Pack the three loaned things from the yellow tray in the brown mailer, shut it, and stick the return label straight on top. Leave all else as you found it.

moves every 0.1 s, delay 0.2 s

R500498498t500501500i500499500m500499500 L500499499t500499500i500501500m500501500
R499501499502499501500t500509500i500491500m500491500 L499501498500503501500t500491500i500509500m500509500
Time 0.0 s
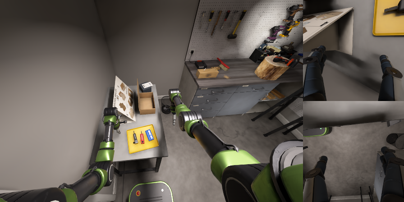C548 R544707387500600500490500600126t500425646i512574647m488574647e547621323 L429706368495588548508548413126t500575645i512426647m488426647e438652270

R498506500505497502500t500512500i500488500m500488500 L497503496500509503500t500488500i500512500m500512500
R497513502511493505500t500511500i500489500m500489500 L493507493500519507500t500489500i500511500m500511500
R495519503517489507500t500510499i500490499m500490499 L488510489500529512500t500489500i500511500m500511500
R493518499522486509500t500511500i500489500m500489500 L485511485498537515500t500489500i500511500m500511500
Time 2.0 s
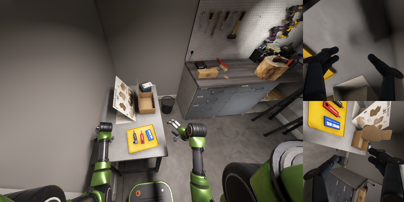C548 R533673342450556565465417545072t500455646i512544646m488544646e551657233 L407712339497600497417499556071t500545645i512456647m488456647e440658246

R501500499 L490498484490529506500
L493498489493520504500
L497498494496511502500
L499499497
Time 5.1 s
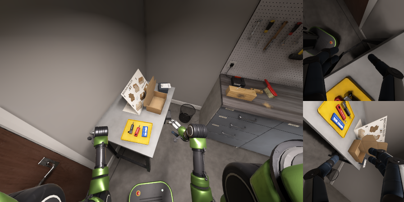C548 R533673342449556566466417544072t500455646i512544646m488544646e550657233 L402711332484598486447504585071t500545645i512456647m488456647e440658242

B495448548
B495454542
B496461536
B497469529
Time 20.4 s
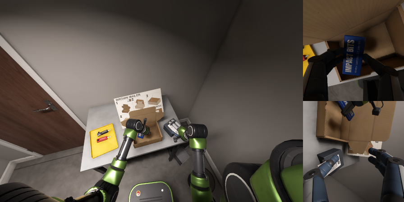C548 R533673342449556566466417544072t500455646i512544646m488544646e550657232 L481703350485593533597521487042t500529644i512470646m488470646e446657252

L518503508496480491500
L510501504498489495500
hold
hold
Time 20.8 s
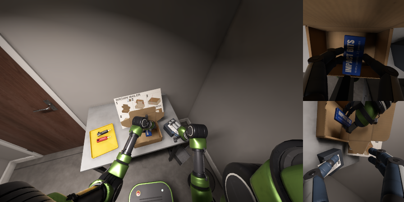C548 R533673342449556566466417544072t500455646i512544646m488544646e550657232 L491705354490597520597506523042t500529644i512470646m488470646e449656258

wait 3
L499499499t500486497m500514497
L498499499
hold
hold
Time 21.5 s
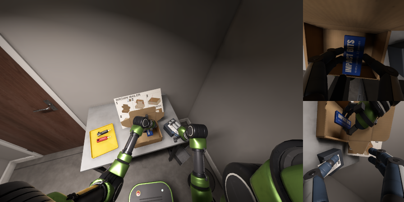C548 R533673342449556566466417544072t500455646i512544646m488544646e550657232 L493705355491598519596504527043t500529644i512470646m488470646e450655259

hold
L500506499
L500515499
L500529499
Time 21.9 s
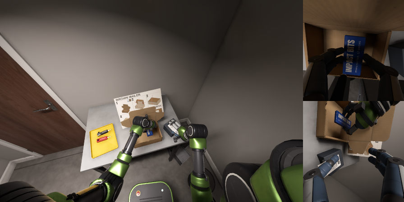C548 R533673342449556566466417544072t500455646i512544646m488544646e550657232 L492705355491598519596504527043t500530644i512470646m488470646e449655259

L500539499
L500544499
L499542499
L499534499
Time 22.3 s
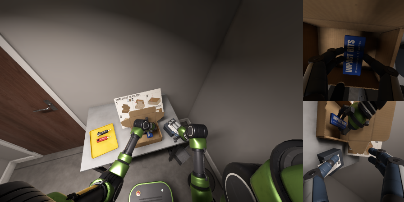C548 R533673342449556566466417544072t500455646i512544646m488544646e550657232 L492716355491598519596504527043t500530644i512470646m488470646e450655259

L499524499t500488498i500510498m500509498
L500513499t500496499i500503499m500503499
L500506499t500501500i500499500m500499500
L500502499t500502500i500498500m500498500
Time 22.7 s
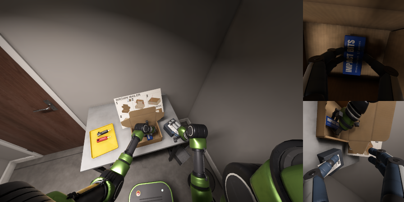C548 R533673342449556566466417544072t500455646i512544646m488544646e550657232 L492728355491598519596504527043t500530645i512470646m488470646e450655260

Lt500503500i500497500m500497500
Lt500504500i500496500m500496500
Lt500505500i500496500m500494500
Lt500506501m500494501
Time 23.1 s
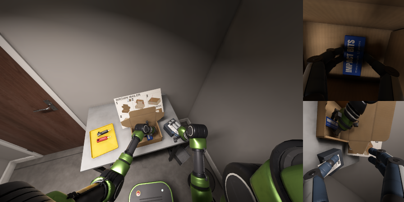C548 R533673342449556566466417544072t500455646i512544646m488544646e550657232 L492729355491598519596504527049t500533645i512467646m488468646e450655261

Lt500506501m500494501
L499496498
L499491498t500505501
L500476499t500502500m500499500
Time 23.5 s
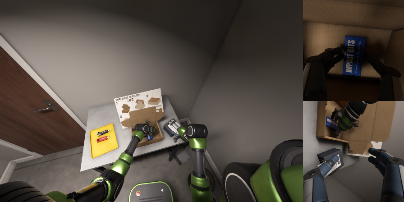C548 R533673342449556566466417544072t500455646i512544646m488544646e550657232 L492728355491598519596504527058t500538645i512464646m488462647e450655261

L499463499t500496500i500504501m500504500
L492453496500497500500i500505501m500505500
L481452491500493500500t500495500m500505500
L464460484500487500500t500495500i500502500m500505500
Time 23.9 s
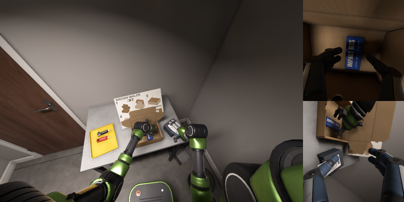C548 R533673342449556566466417544072t500455646i512544646m488544646e550657232 L492718355491598519596504527055t500537646i512467647m488464647e449655258

L448471479500481500500i500503499m500503499
L436481475500477499500t500491498i500507498m500507498
L431486474500474499500t500497500i500502500m500502500
L428491475500473500500t500500501i500498501m500500501
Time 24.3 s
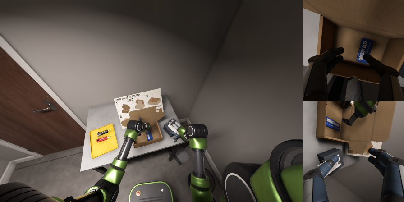C548 R533673342449556566466417544072t500455646i512544646m488544646e550657232 L479707350489598518590503542047t500533646i512470646m488468646e446657251

L427494478500472500500t500503501i500496501
L425498482500471500500
L424500487500470501500
L423502495500469501500
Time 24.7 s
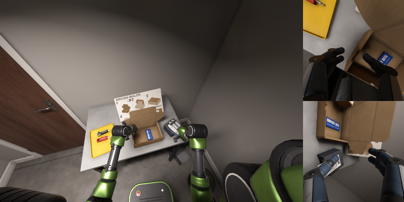C548 R533673342449556566466417544072t500455646i512544646m488544646e551657232 L454703342485598513572502569045t500532646i512470647m488469647e442658238

L423502503500468501500
L425503513499468501500
L426504521499467501500
L427504528498468502500
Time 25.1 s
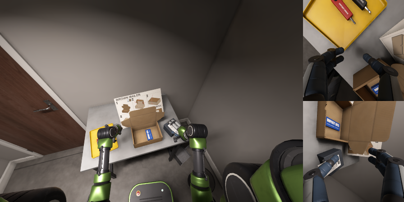C548 R533673342449556566466417544072t500455646i512544646m488544646e551657232 L424704341482598506537502593046t500532646i512469647m488469647e442658237

L429505532498468502500
L435506534498471502500
L444509531498474502500
L459514523498482501500
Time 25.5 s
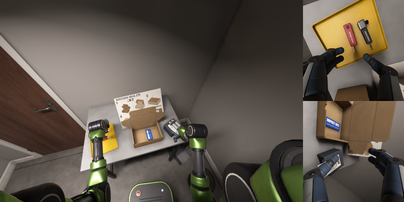C548 R533673342449556566466417544072t500455646i512544646m488544646e551657232 L402706350480598496503504600046t500532646i512469647m488469647e438657249

L475518515499489501500
L488518506500495501500
L496513502
L500507500
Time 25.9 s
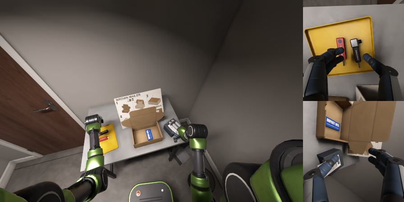C548 R533673341449556566466417544072t500455646i512544646m488544646e551657231 L388712357481598490482507598046t500532646i512469647m488469647e432654264

hold
hold
hold
hold
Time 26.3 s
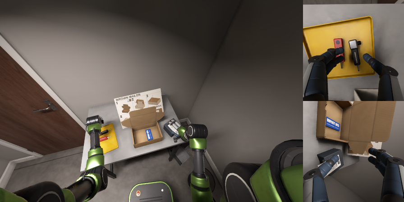C548 R533673342449556566466417544072t500455646i512544646m488544646e551657232 L388714358481598490481506598046t500532646i512469647m488469647e432654265

hold
hold
L501499499
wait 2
L502506501t500497499i500502499m500502499
L504513502t500492498i500506499m500506499
L506523502500501500500t500497499i500502499m500503499
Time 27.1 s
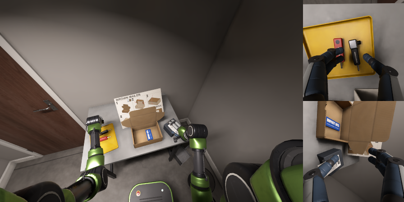C548 R533673342449556566466417544072t500455646i512544646m488544646e551657232 L388714358481598490481506598045t500532646i512470647m488469647e432654265

L506529502t500492498i500507499m500507499
L505530501t500502501i500499501m500499501
L503525500
L501517499
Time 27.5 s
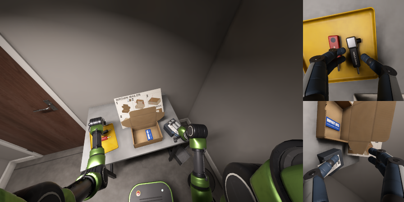C548 R533673342449556566466417544072t500455646i512544646m488544646e551657232 L390722359481598490482506598033t500525644i512475646m488475646e432653266

L500510499m500499500
L500504499
hold
hold
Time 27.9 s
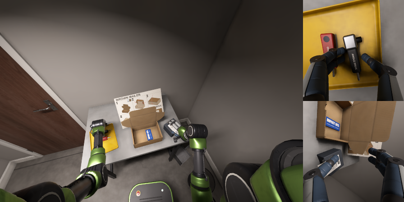C548 R533673342449556566466417544072t500455646i512544646m488544646e551657232 L390728359480598490482506598039t500528645i512472647m488472647e432653267

Lt500497501i500505500m500504500
Lt500489501i500512500m500512500
Lt500489500i500512500m500512500
Lt500491500i500502500m500508500
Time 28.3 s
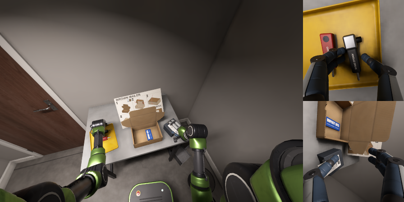C548 R533673342449556566466417544072t500455646i512544646m488544646e551657232 L390728359480598491482505598036t500527645i512474647m488474647e431653268

Lt500498498i500502498m500500499
Lt500493496i500506496m500503497
Lt500487494i500511496m500508496
Lt500488495
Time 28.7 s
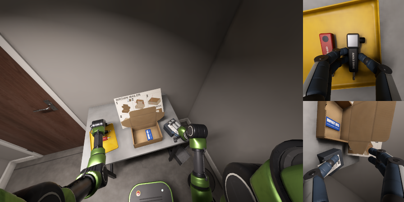C548 R533673342449556566466417544072t500455646i512544646m488544646e551657232 L390728359480598491482506598021t500520645i512480646m488482646e431653267

Lt500487495i500512497m500510497
L500497499
L500493499
L500484499
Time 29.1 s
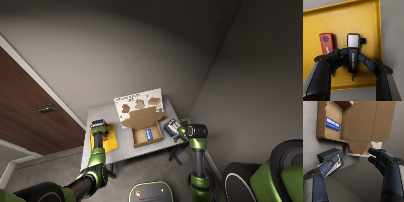C548 R533673342449556566466417544072t500455646i512544646m488544646e551657232 L390729359481598490482506598018t500518644i512482646m488483645e431653267

L500476499t500490497i500510497m500508498
L501473499t500492498i500508497m500506498
L501477499m500507498
L501485499t500489496i500510496m500508497
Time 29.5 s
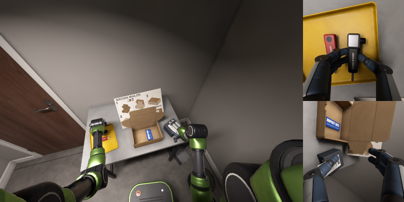C548 R533673342449556566466417544072t500455646i512544646m488544646e551657231 L390723359481598490482506598018t500518644i512482646m488483645e432653266

Lt500487495i500511496m500509497
Lm500510497
Lt500486495i500512496m500511497
hold
